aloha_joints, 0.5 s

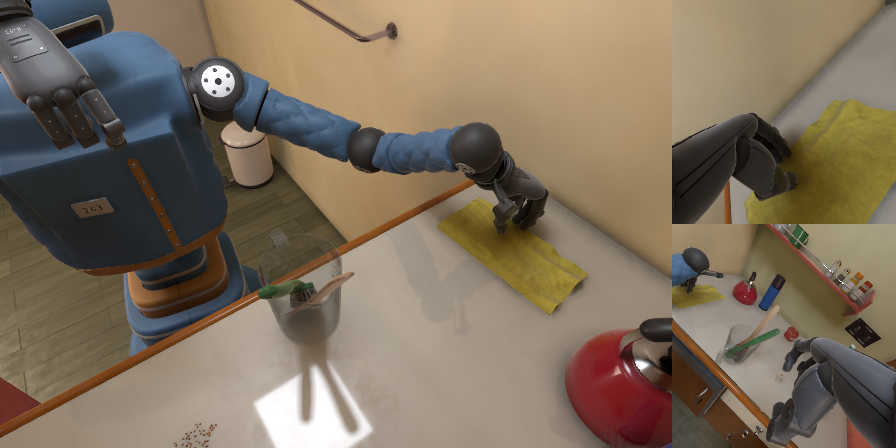R joints 146 6 -75 88 -80 94 -112, 409 80 315, 0 0 -100, 94 35 0, 28, tips 17 16 108, 27 77 109, 6 44 75, -13 40 66. L joints 58 52 -5 80 6 -113 60, 532 661 24, 0 2 -100, -4 -100 -2, 22, tips 17 -28 124, 25 -66 125, 6 -66 125, -14 -67 121. Torso joints 232. Camera 897 199 602, -64 22 -74, 38 92 -5
[1.010, 0.906, -0.081, 1.399, 0.113, -1.975, 1.048, 0.23, 0.017, -0.028, 0.124, 0.025, -0.066, 0.125, 0.006, -0.066, 0.125, -0.014, -0.067, 0.121, 2.546, 0.100, -1.302, 1.536, -1.399, 1.648, -1.947, 0.29, 0.017, 0.016, 0.108, 0.027, 0.077, 0.109, 0.006, 0.044, 0.075, -0.013, 0.040, 0.066, 0.232]

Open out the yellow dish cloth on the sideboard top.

[0.991, 0.901, -0.077, 1.396, 0.109, -1.963, 1.058, 0.15, 0.017, -0.032, 0.124, 0.025, -0.061, 0.125, 0.006, -0.062, 0.125, -0.014, -0.062, 0.121, 2.546, 0.098, -1.302, 1.535, -1.399, 1.648, -1.948, 0.30, 0.017, 0.016, 0.108, 0.027, 0.077, 0.109, 0.006, 0.044, 0.074, -0.013, 0.041, 0.066, 0.232]
